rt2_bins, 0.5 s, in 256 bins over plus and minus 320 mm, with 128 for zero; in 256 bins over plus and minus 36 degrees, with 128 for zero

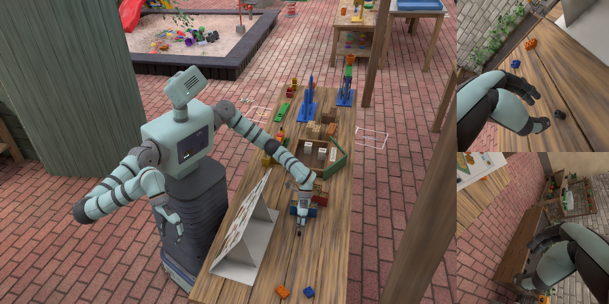R 429 -400 1081, 7 -40 -91, 98 17 0, 42, tips 13 12 104, 20 67 105, 5 67 105. L 609 127 820, 0 0 -100, -55 84 0, 30, tips 12 -19 104, 20 -61 105, 5 -61 105. Base. Camera 1104 -749 1946, -58 56 -59, 73 68 -7

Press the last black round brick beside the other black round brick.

0 128 128 128 128 128 128 122 128 128 128 128 128 128 128 128 128 128 127 123 128 128 128 160 128 128 128 128 128 128 128 128 128 128 128 128
